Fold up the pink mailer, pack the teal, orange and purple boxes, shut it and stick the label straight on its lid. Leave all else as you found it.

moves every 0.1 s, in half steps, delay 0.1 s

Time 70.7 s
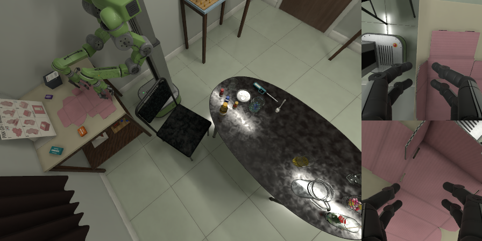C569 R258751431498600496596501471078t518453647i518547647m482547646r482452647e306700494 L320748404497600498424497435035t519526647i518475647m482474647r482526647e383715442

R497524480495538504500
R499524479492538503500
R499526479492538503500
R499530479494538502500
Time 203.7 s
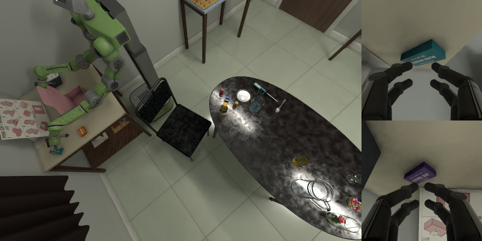C569 R156758423444573462560505420009t519487647i518513646m482513646r482487646e256734483 L218757300439564454561501421034t518525647i518475646m482475646r482525646e313721382

R485504499487512506500 L484500489491506509500
R489506499491508505500 L489502491492504507500
R494514500 L494512496
R500524500498502501500 L500524500
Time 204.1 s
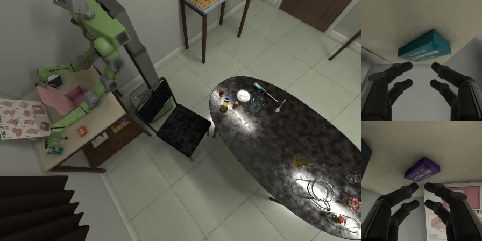C569 R153759422438568461553500415009t519487647i518513646m482513646r482487646e257736483 L214757297433558453558500419034t518525647i518475646m482475646r482525646e312721381

R503526501 L503526503
R503522501 L503518503
L503514503
hold
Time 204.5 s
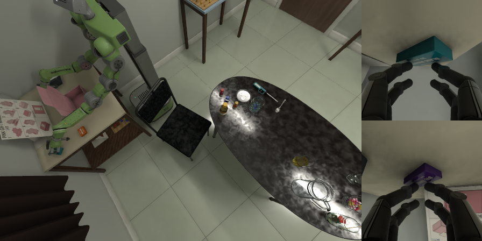C569 R152762422436567461552500415009t518488646i518513646m482513646r482487646e257738484 L214761297432556452558500418034t518525647i518475646m482475646r482525646e312722381

hold
R505510503i500500501 L506510504501502497500i500499501
R509508503501502497500 L511508507503504497500
R516508505i500501501 L518508511503508497500
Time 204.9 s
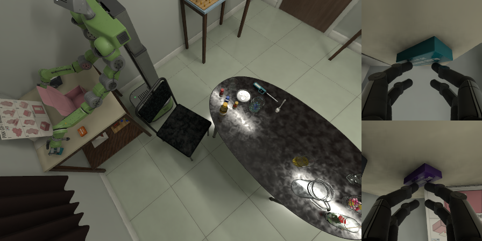C569 R152762422436566461552500415009t518487646i518513646m482513646r482487646e257738484 L214761297432555452558500418034t518525647i518475646m482475646r482525646e312722381

R523508505503504497500 L525508517503510495500i500498501
R528508508503504495500i500502501 L530508521502512493500
R530508507503504495500 L533508523502512493500t501501500i500499500
R521508506 L524508515503508495500i500499500
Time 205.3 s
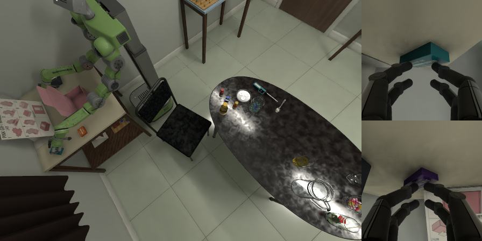C569 R155762423436567463550500413008t518487646i518512646m482513646r482487646e260739484 L217761299431557456554500416034t518525647i518475647m482475646r482525646e315726382

Ri500503501 Lt501500500i500500499
L503508503
Li500501500
R503506501t501496500i500506501m500503500r500497500 L503506503t501504500i500497500m500497500r500504500
R503496501t501489500i500513501m500509500r500491500 L503496503t501510500i500492500m500491500r500509500
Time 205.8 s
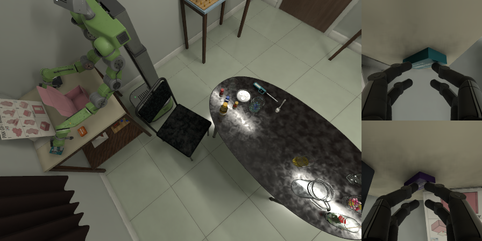C569 R158762424436568464549500413009t518487646i518512646m482513646r482487646e262740485 L220761301430559460550500413035t518525646i518474646m482475646r482525646e317728382

R503488501t501482500i500521500m500514500r500486500 L503486501t501518500i500486500m500486500r500514500
R501486502502502499500t500477500i500526499m500517500r500483500 L502484499t500524499i500483500m500483500r500517500
R499488503502504499500t499483500i500519499m500518500r500481500 L499488498499502503500t500519499i500481500m500481500r500519500
R498494501500506500500t499490500i500510500m500515500r500485500 L499496498t500511500i500485500m500485500r500515500
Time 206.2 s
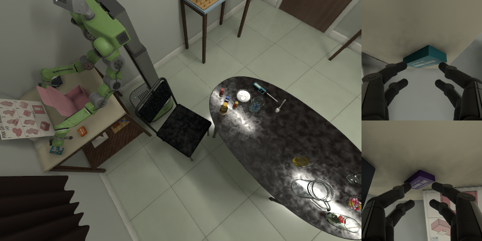C569 R158761424437569465548500412044t519470647i518530647m482525647r482475646e261739484 L220759301430559460550500413064t519542646i518462647m482463646r482538646e317727382

R496496501 L501498496
R496498501500504500500 L499496496501502502500t500500501
R496496501499506498500 L499498498
R497496499499506498500i500499500 L499498498498502501500
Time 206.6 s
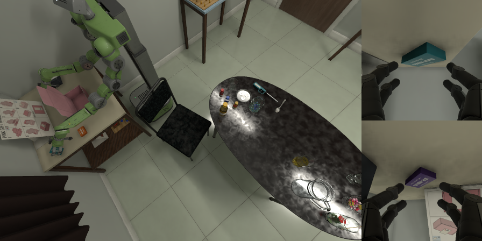C569 R157760424436569467545500411064t518460647i518541647m482539647r482461646e261738483 L220759300429558461548500413089t519553646i518448647m482448647r482552646e317726381

R498496501500504500500 L499498498498502501500
R498498501502504499500 L499498498499502503500
R496498501500506500500 L499496498499502503500
R496498501500506500500 L501498497
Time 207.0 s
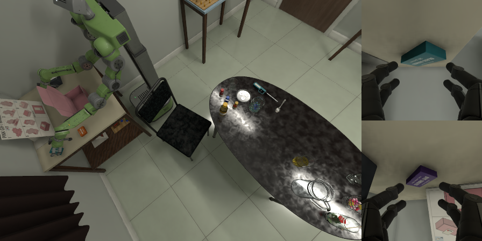C569 R156760424435570470542500409064t518460647i518540647m482540646r482460646e260737482 L219759299428557461547500412089t519552647i518448647m482448647r482552646e317726380

R498498501500504500500 L501498496501502502500
R497496499500504500500 L499498496501502502500
R498496501500506500500 L499496498498502501500
R496496501500506500500 L499498498498502501500
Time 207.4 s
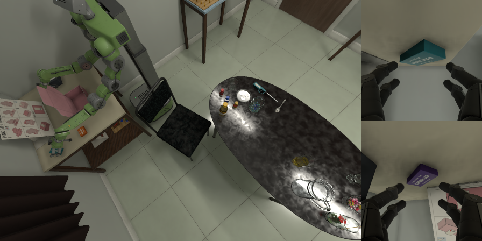C569 R155760423434570472539500408064t518460647i518540647m482540646r482460646e259736481 L219759298427557462546501411089t519552647i518448647m482448647r482552646e317725379

R496496501499504498500 L501498497499502503500
R496498501501504497500 L501498497
R498502501502504499500 L499500498
R495514497 L494512496500502500500
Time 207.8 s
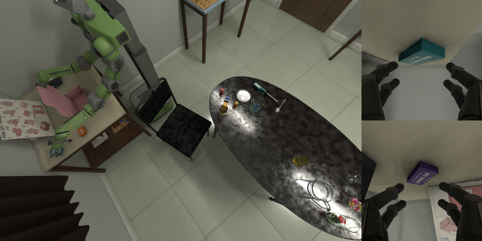C569 R154759423434571475535500407064t518460647i518540647m482540646r482460646e258735480 L218759297426556463545500411089t519552647i518448647m482448647r482552646e317724378

R489526493 L492526494
R492530494 L494530496
R497526499 L498524501
R503512501 L501510502
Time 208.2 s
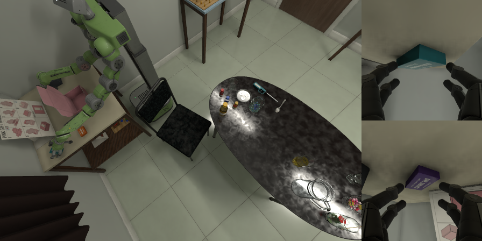C569 R152764422434571476535500406064t518460647i518540647m482540646r482460646e257735479 L217764296425556464544500410089t519552647i518448647m482448647r482552646e315722376

L503502503
hold
Rt500503500i500497500m500497500r500503500 Lt500495500i500502500m500503500r500497500
Rt500508500i500492500m500492500r500508500 Lt500489500i500508500m500509500r500491500
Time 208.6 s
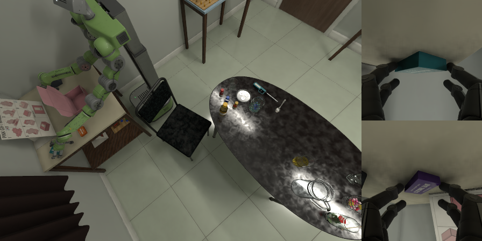C569 R152766422434571476535500406064t518460647i518540647m482540646r482460646e257736479 L216765296425556464544500410089t519552647i518448647m482448647r482552646e315722376

Rt500512500i500488500m500488500r500512500 Lt500487500i500512500m500512500r500488500
Rt500512500i500488500m500488500r500512500 Li500512500m500512500r500488500
Rt500512500i500488500m500488500r500512500 Lt500507500i500499500m500512500r500488500
Rt500512500i500488500m500488500r500512500 Li500496500m500512500r500488500
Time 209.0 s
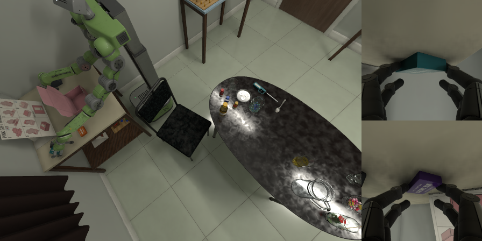C569 R153766422434571476535500406045t518471647i518532647m482530647r482470646e257736479 L217765296425556464544500410069t519541647i518455647m482458647r482542646e315722376

Rt500501499i500496499m500498499r500501499 Lm500512500r500488500
Rt500503498i500491497m500497498r500503498 Lt500499500i500503500m500501500r500499500
Rt500507497i500485496m500494497r500506497 Lt500492499i500511499m500504499r500496499
Rt500509497i500486496m500492497r500508497 Lt500494500i500504500m500504500r500496500
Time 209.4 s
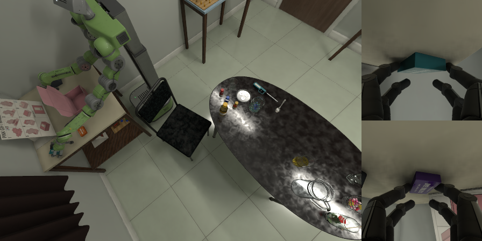C569 R153766422434571476535500406039t518474647i518530647m482522646r482478646e257736479 L217765296425556464544500410081t519550647i518452647m482470647r482530647e315722376

Rt500511497i500485497m500491498r500508498 Lt500491500
Rt500512497r500506499 Lt499500500i500498500m500504500r500496500
Lt500497499i500507499m500503499
Rt500511497i500485496 Lt500495499i500513499m500507498r500493498
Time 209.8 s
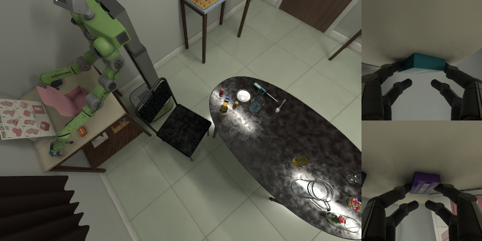C569 R152766422434571476535500406037t518475646i518528646m482513643r482487643e257736479 L216765295425556464544500410068t519541647i518457647m482474646r482526646e315722376

R501500502 Lt500489499i500519498m500512497r500488497
Li500515498r500489497
Lt500489499i500514498m500510498r500490498
Lt500489499i500514498m500507499r500493499
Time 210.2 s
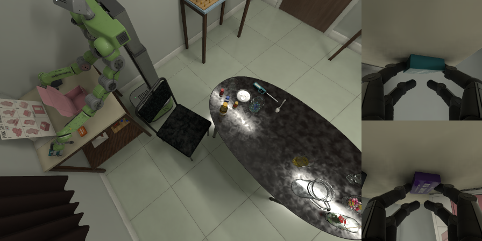C569 R152766422434571476535500406036t518475647i518528646m482511643r482489643e257736479 L216765296425556464544500410056t519537646i518465646m482484644r482516644e315722376

Lt500489499i500515498m500506499r500495499
Li500516497
hold
hold
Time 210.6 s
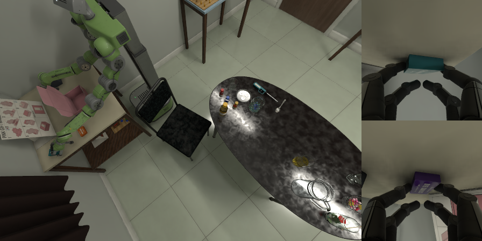C569 R152766422434571476535500406036t518475647i518528646m482511643r482489643e257736479 L216765295425556464544500410054t519535646i518465647m482491643r482510643e315722376

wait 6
L502496506
hold
hold
hold
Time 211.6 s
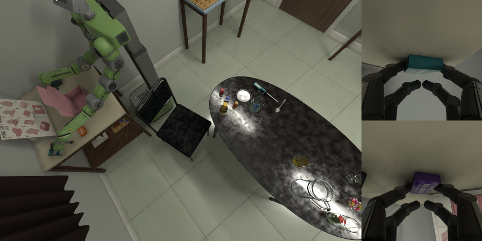C569 R152766422434571476535500406036t518475647i518528646m482511643r482489643e257736479 L216765296425556464544500410054t519535646i518465647m482492642r482509642e315722376

R503500503499498498500 L509498509501498497500
R507500502501496497500 L518498515503496495500
R509500501503496495500 L523496520504496492500
R513500500504494492500 L527496523505496490500
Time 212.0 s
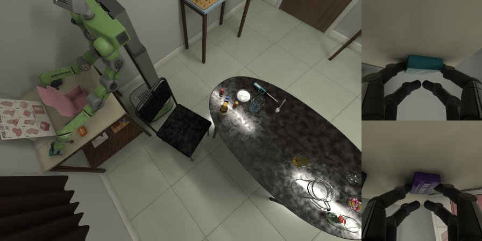C569 R153766422435572475536500407036t518475647i518528646m482511643r482489643e257736480 L218765297427557463545500411053t519535646i518465647m482492642r482509642e316724378

R513500500505494490500 L530496526508494487500
R513500500506492487500 L530498528509494482500
R513500500506492485500 L532498527511492482500
R515500499506492485500t500509498i500487498m500502501r500498501 L532498527512492479500
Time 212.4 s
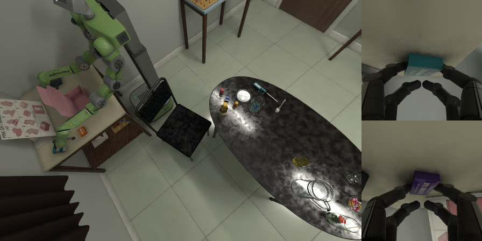C569 R155766422441577475540500408036t518475647i518528646m482511643r482489643e256734479 L224765302434566463549500413053t519535647i518466647m482492642r482509642e318727382

R515500499508492485500t500506498i500492499m500506502r500493502 L535496528512492479500
R514500497509492484500i500493499m500507502r500492502 L535498528514494478500
R512502498509494482500r500495501 L534498527514494478500
R512502498507494483500r500497501 L532498525514494478500
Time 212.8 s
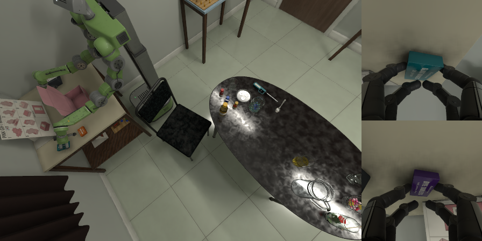C569 R158766422450583475544500410037t518475647i518528647m482514644r482485644e253729478 L230765307445576465553500415053t519535647i518466646m482492642r482509642e318726384

R513502500508494485500i500492498m500501500r500501500 L529500524514494478500
R513502500508494487500t501508498i500490498m500498499 L527500523514494478500
R510502499507494489500t501509498i500489498m500496499r500504499 L521498518511494484500
R508500499506494492500t500510498i500488498m500495499r500504499 L518498515510496486500
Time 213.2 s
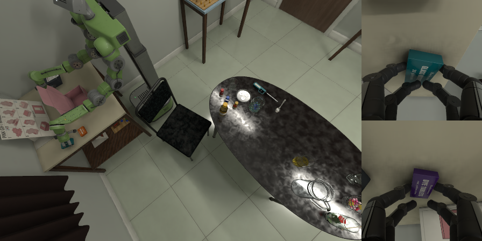C569 R161767421462590479548500412036t518475646i518527646m482518645r482482645e249723475 L238766312460587472558500418052t519535647i518466646m482492642r482509642e317722384

R506500500t500511497i500486497m500495499r500505498 L512498511
R504500501501500497500m500496499 L506496504
hold
hold
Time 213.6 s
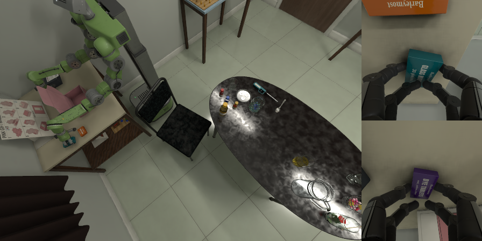C569 R162767421466592480550500414036t518476647i518527647m482512643r482487643e248721474 L240766314466591475559500419052t519535647i518467646m482492642r482509642e316719384

hold
hold
hold
L501500502
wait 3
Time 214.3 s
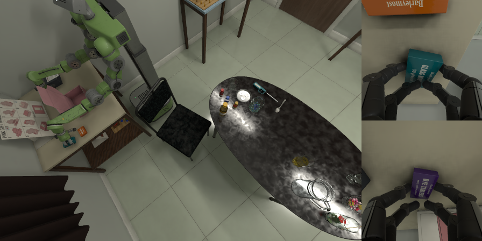C569 R162767421467592480550500414036t518476647i518527647m482511643r482488643e248721474 L240767314466591475559500419052t519535647i518467646m482492642r482509642e316719384

R501496502 L503494501
R501484502e497490497 L503482501e496478495
R501466502t500509497i500488497m500502500r500499501e497474497 L503466501e496462495
R502448499t500506498i500492498m500506501r500495502e497458497 L501450502500500500500e494452496
R503448501t500505499i500493499m500507502r500493502e497454497 L503450503e494454496
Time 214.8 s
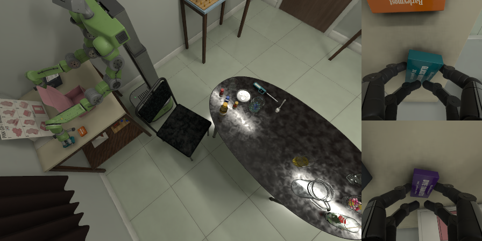C569 R162764421467592480550500414036t518476647i518528647m482511643r482488643e247719474 L240763314466591475559500419052t519535647i518467646m482492642r482509642e316716384

R503454501m500506502e497456497 L503452501e497456497
R501460502r500497501e497458497 L503458501e497458497
R501462502e497460497 L501460502e497460497
R503462501e497462497 L501462504e497462497
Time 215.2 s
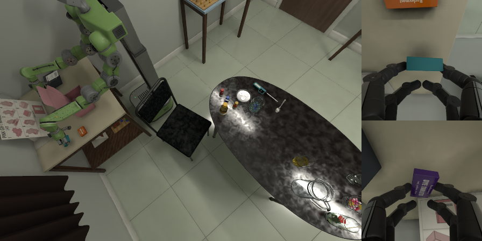C569 R162754421466592480550500414037t518475647i518528647m482518645r482482645e247710474 L240754314466591475559500419051t519535647i518467646m482492642r482509642e316707384

R503462501e497462497 L503462503e497462497
R503462501e497460497 L503462501e497462497
R503466501e497462497 L503466501e497462497
R503476501e497468499 L503474501e497468499
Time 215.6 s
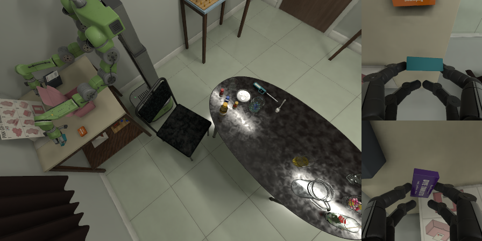C569 R162748421466592480550500413037t518475647i518528647m482519645r482481645e247702474 L240747314466591475559500419051t519535647i518467646m482492642r482509642e316699384

hold
hold
hold
hold
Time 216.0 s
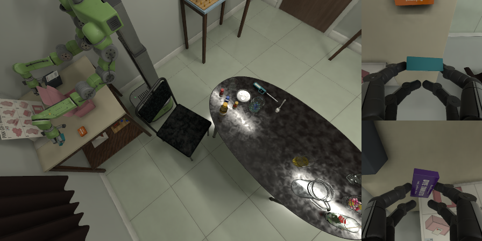C569 R162744421466592480550500413037t518475647i518528647m482519645r482481645e248698474 L240743314466591475559500419051t519535647i518467646m482492642r482509642e316696384

hold
R518494515t500506498i500492498m500499500r500501500 L537486528500498500500t500489497i501515497m500501499r500498499
R532492527500502500500i500491498 L573476554502498499500t500488498i501517497m500502499r500496499
R541492535500504500500t500507498r500502499 L594472566501498497500t500486497i501519496m500505498r500494498
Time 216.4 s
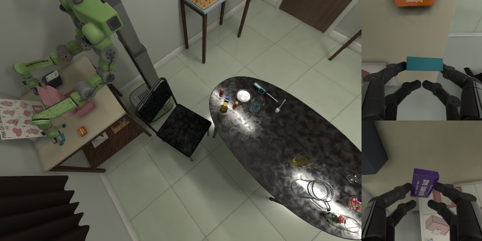C569 R162744421466592480550500414037t518475647i518528647m482519645r482481645e249699475 L242743315466591475559500419051t519535647i518467646m482492642r482509642e318697386

R539488535500504500500t500508498i500489498m500497499r500503499 L591468564501498497500i501520496r500495499
R537492534501504497500t500509497i500487496m500496498r500504498 L589472563i501520496m500504499
R535494530501504497500t500510497i500485496m500494498r500505498 L587474564503496497500i501520496
R535496530t500511496i500484495m500494498r500506498 L584476567
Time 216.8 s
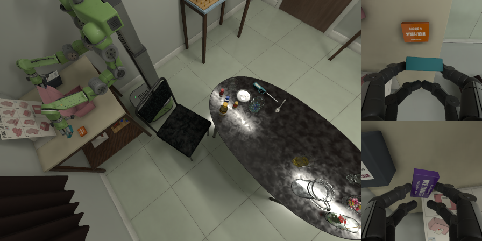C569 R171742428466592481548500412036t518476647i518528647m482516644r482484644e255704480 L261737329467591475560500420051t519534646i518467647m482493642r482506642e332705398

R536494532502504499500t500510497i500486497m500498500r500502500 L580476575503496497500
R537494534502506499500t500508497i500488497m500501500r500499500 L570478584503494497500
R539494533499506498500t500507498i500490498m500504501r500496501 L560480592501492497500
R539496533499506498500t500506498i500491498m500505501r500495501 L537486599502492499500
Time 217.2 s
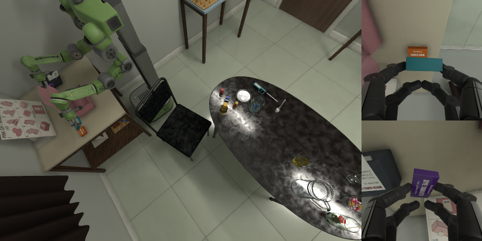C569 R178741435466592483545500411036t518476646i518528647m482512643r482488643e262707484 L277732344469592475563500423051t519534646i518467647m482493642r482506642e344708411

R536496532501508497500 L511490604502492499500
R534498533501510497500t500507498i500489498m500501501r500499501 L477494602502492499500
R534498531502510499500t500509498i500488497m500498500r500502500 L451498594502492499500
R536500532502510499500t500506498i500491498m500501500r500499500 L434502587500494500500
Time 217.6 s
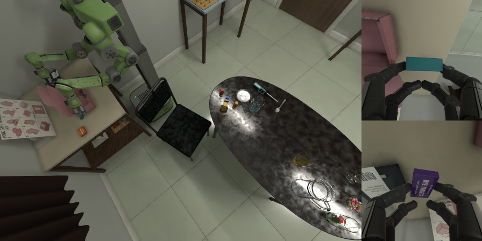C569 R185740441466593485541500409036t518475646i518528647m482516644r482484644e268710488 L281730362470592473567500426051t519534646i518467647m482494642r482506642e352710422

R536498532499510498500t500508498i500489498m500499500r500501500 L427500584500496500500
R537498534499512498500t500509497i500488497m500498499r500502499 L426500582501496502500
R537498534499512498500t500510497i500486496m500496499r500504499 L426500582501494502500
R536500532501512497500t500511497i500484496m500495499r500505499 L426500582
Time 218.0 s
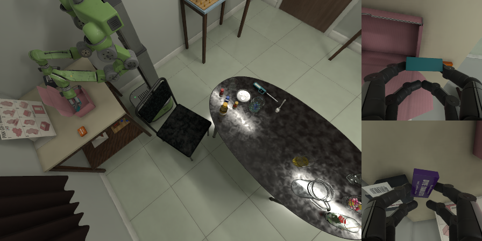C569 R193740448465593488533500405036t518476646i518528647m482515644r482485644e276712493 L265731382472592471571500430051t519534646i518467647m482494642r482506642e346709425

R536500532502512499500t500512496i500482495m500495498r500505498 L427500579501496502500
R530500528502510499500t500513496m500495498r500505498 L440500566501496502500
R524498521501506497500t500509498i500487497m500502501r500498501 L454500551
R515496512499504498500t500508498i500489497m500505502r500495502 L474498530501500502500
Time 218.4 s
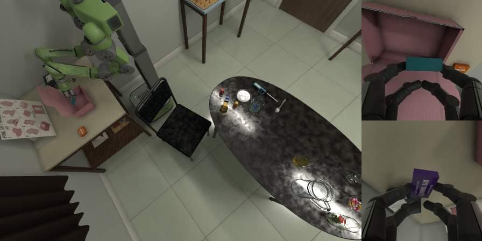C569 R200741455464593491525500403035t518476646i518527647m482510642r482490642e282713497 L250731397473592470574499433051t519534646i518467647m482494642r482506642e337706427

R508498504500502500500t500506499i500491498m500508503r500492503
Rt500506498
L504498499
Ri501492498
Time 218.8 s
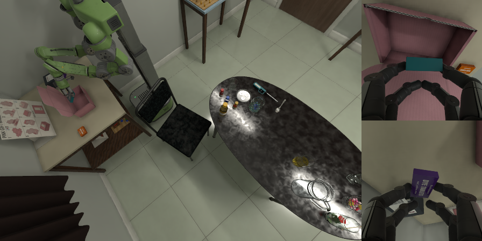C569 R201741456465593492523500403036t518475647i518528647m482516645r482484645e284713498 L247731401473591470574500433051t519534646i518467647m482494642r482506642e334705428

hold
L504498499
hold
Li501520495
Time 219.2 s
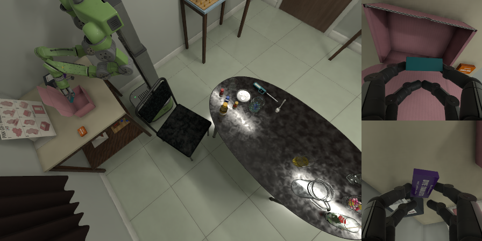C569 R201741456465593492523500403036t518475646i518528647m482517645r482483645e284713498 L247732401473591470574500433051t519534646i518467647m482493642r482506642e334705428

hold
hold
L496532495
L492564490
L490584489
